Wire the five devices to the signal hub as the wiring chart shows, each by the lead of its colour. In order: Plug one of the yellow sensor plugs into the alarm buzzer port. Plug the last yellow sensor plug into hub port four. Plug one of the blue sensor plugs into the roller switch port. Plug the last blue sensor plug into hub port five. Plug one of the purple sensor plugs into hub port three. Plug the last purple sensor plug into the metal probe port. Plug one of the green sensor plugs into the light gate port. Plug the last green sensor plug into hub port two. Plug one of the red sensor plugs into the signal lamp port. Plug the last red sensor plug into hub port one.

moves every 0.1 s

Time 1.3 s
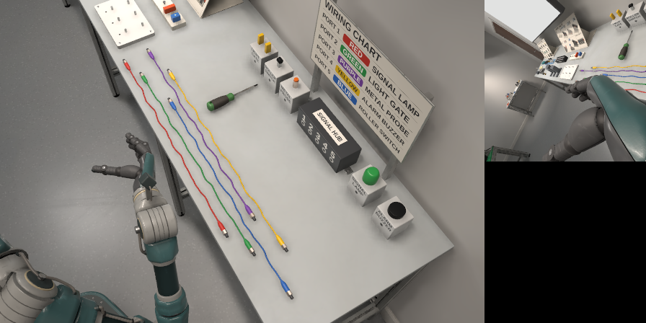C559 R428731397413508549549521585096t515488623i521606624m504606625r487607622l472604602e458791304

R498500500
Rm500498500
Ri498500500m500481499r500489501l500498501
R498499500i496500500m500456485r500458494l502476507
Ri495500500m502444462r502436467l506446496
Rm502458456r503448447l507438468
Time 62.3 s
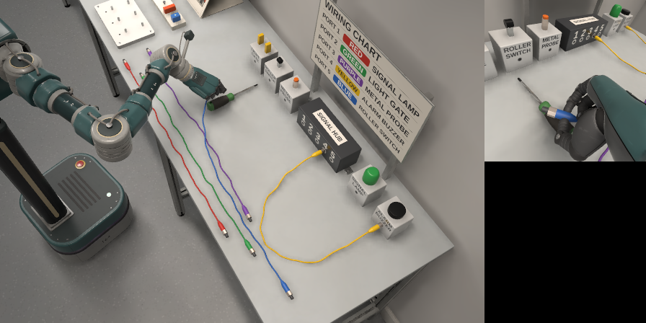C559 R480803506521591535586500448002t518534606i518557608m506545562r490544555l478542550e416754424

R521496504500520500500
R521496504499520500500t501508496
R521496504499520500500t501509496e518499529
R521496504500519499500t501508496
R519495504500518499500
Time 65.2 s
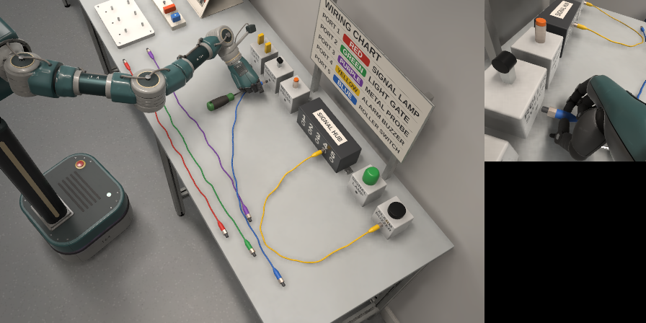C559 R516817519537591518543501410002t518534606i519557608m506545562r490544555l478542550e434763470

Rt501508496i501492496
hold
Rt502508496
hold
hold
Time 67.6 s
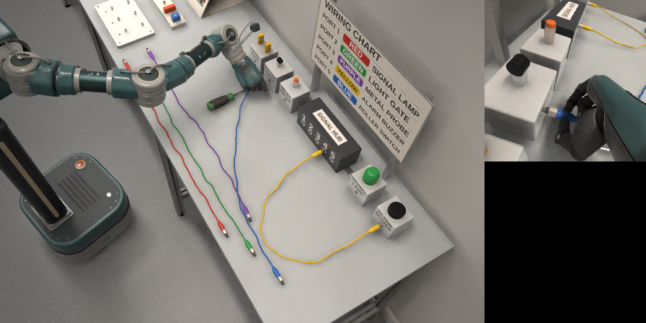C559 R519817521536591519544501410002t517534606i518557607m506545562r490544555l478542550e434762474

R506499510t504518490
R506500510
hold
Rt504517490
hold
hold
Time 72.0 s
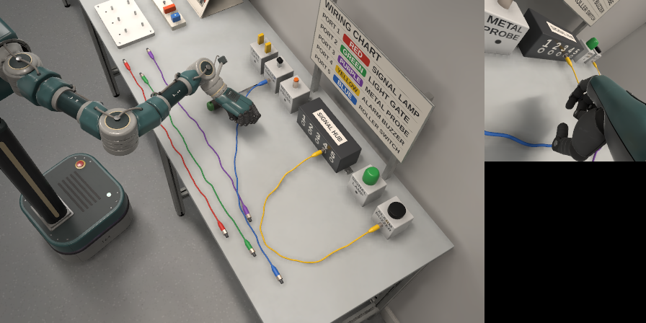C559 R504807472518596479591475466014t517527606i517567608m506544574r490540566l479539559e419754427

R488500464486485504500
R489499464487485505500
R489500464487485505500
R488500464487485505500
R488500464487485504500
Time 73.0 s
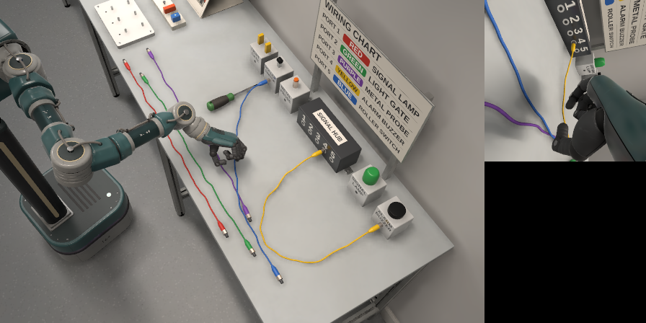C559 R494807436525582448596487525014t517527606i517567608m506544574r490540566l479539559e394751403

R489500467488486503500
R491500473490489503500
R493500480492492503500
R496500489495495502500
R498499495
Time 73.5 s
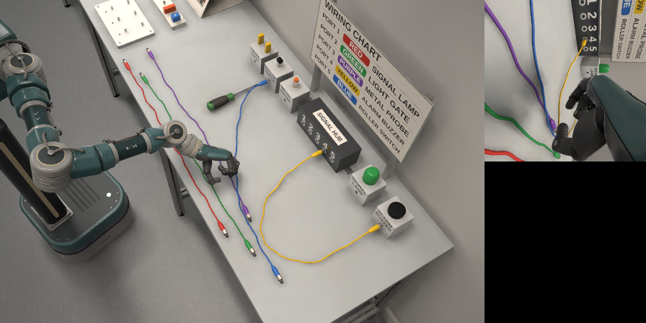C559 R490807421532572439589499545014t517527606i517567608m506544574r490540566l479539559e385748399

hold
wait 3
R499500501
R499500502
hold
R499500501
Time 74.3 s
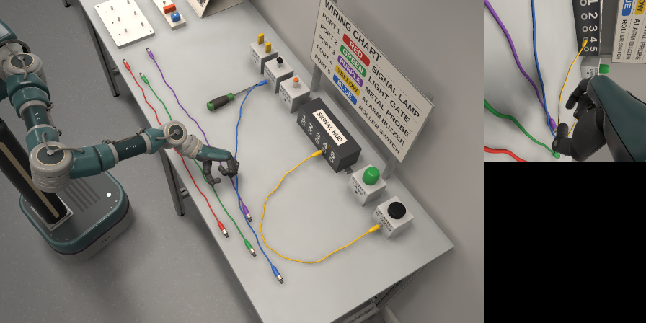C559 R490808421532572439589499545014t517527606i517567608m506544574r490540566l479539559e385748399

hold
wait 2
B500498500
B498493500
B496486500
B494478500
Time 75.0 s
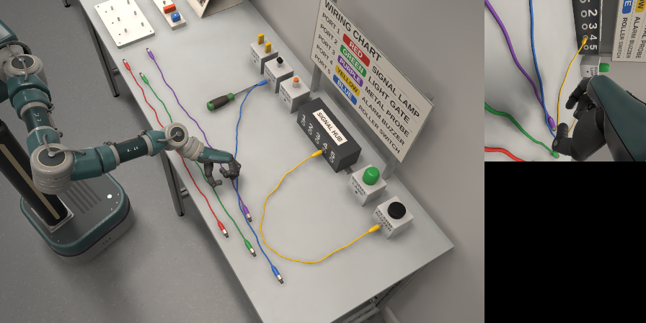C559 R492807418532572439589499545014t517527606i517567608m506544574r490540566l479539559e386748397

B492471500
B491465500
B489460500
B488456500
B487453501
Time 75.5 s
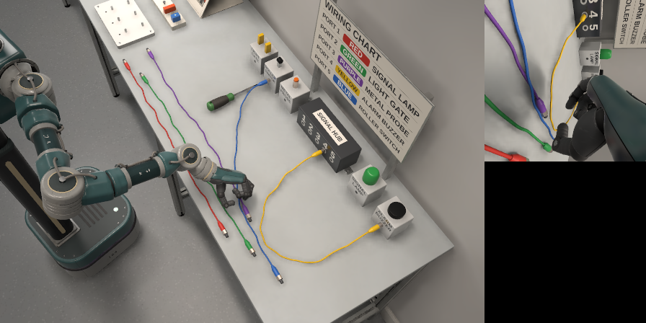C559 R502808401532572439589499546014t517527606i517567608m506544574r490540566l479539559e395748380

B487452501
B487452501
B487453500
B488456500
B489459500
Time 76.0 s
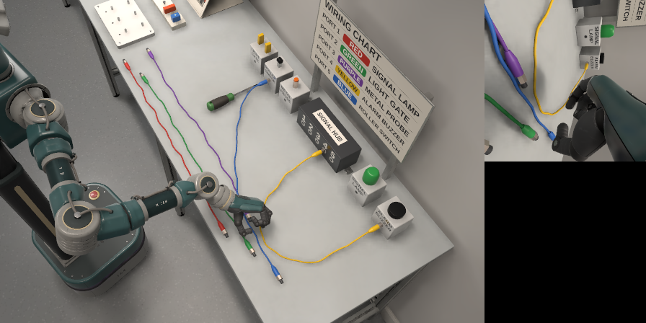C559 R514808379532572439589499546014t517527606i517567608m506544574r490540566l479539559e408748359

B490464500
B492469500
B494476500
B496483500
B497491500
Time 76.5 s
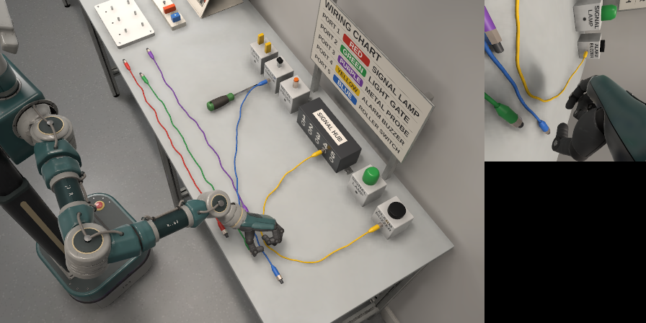C559 R521808368532572439589499546014t517527606i517567608m506544574r490540566l479539559e415748346

hold
hold
hold
hold
hold
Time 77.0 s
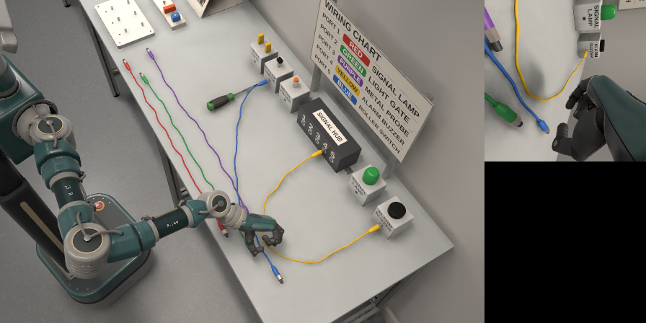C559 R521807368532572439589499546014t517527606i517567608m506544574r490540566l479539559e416748345

hold
hold
hold
R503505492
R507512483500499499500
R511520473
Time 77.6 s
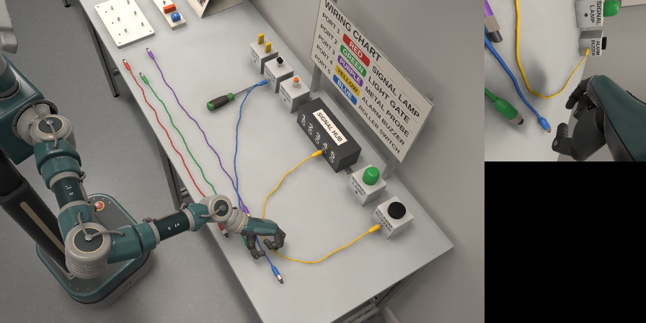C559 R522810364532572439589499546014t517527606i517567608m506544574r490540566l479539559e416748345

R513523471499498499500
R510524478
R504523489
R500519498
R499513500
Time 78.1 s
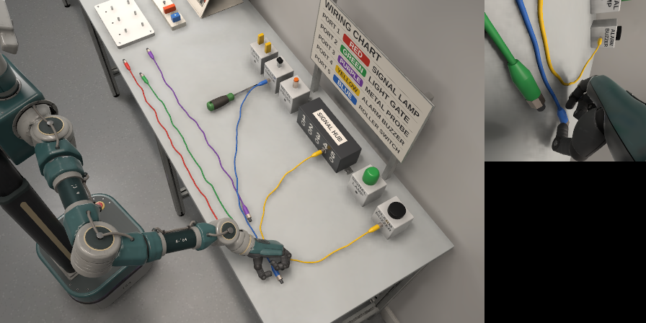C559 R527822355534572439588499547014t517527606i517567608m506544574r490540566l479539559e419749347

R499507501
hold
hold
R499504501t501502501i500498500
Rt501504501i501495501
hold
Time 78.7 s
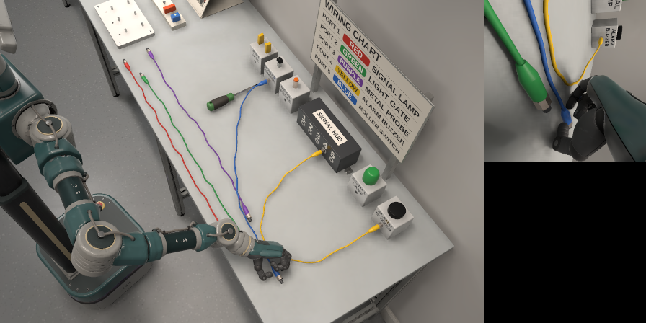C559 R527822355535571439588498547012t517528606i517566607m506544574r490540566l479539559e420750347

Rt501504500
Ri501495500
Ri501494500
Rt501502500
R497504500
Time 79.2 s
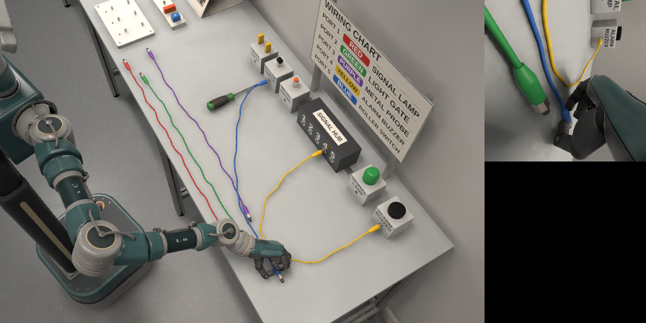C559 R527822356535571439588498548006t517532606i518563608m506544574r490540566l479539559e420750347

R497503500t500502501i501494500
hold
R498502499500500501500t500502500i501495500
R498502499503500503500t501501498i501497498
R498503498507500505500t502508495i502491495m500500497r500500498l500500498
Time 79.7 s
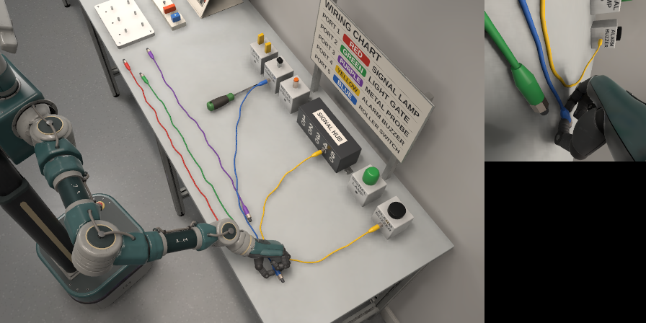C559 R527822356534573441588498548003t517534607i518560608m506544574r490540566l479539559e420749347

R497503499508500506500t502514492i503486491r500500497
R497502499507500505500t502515492i503485492m500500497l501500497
R498502500504500503500t502516492m500500497r500500497
Ri503484492m500500497r500500497l501501498
Rm500500497l500500498
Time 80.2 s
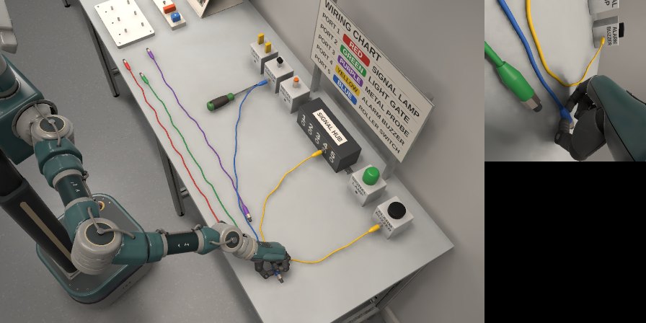C559 R527822356529580448588498548002t518534606i518559607m507544570r490540562l479539556e420747348

Rm500500497r500500497l500500498
hold
Rm500500497r500500497l500501498
hold
Ri502485491m500500497r500501498l500501498
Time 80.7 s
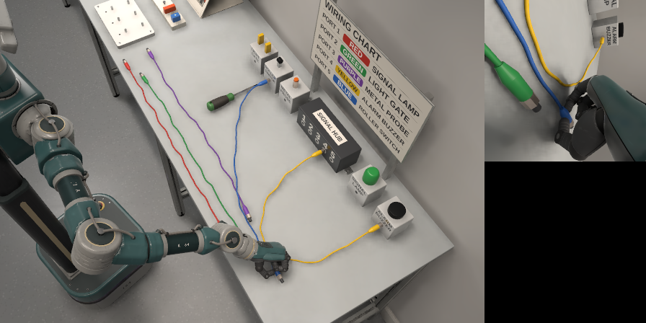C559 R527822356530580448588498548001t518535606i519559608m507544565r491540558l479540553e420747348

hold
hold
R498496500m500501499r499501499l500501499
R497486501e496498498
R498472503500499500500e492497496
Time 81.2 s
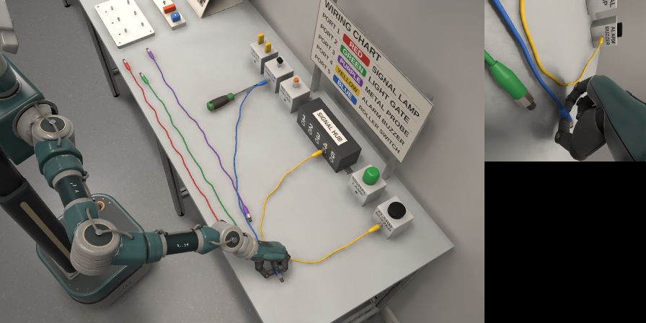C559 R527819356529580448588499548001t518535606i520558608m507545563r490541557l478542551e419746347

R497461507500498500500t502510495i501489494r500501499
R495463519500494500500t501505497i500493496m500500499
R492473535500489500500r500502499
R489484548500484500500t501507497i500492496
R488491553500482500500t501506497i500494497
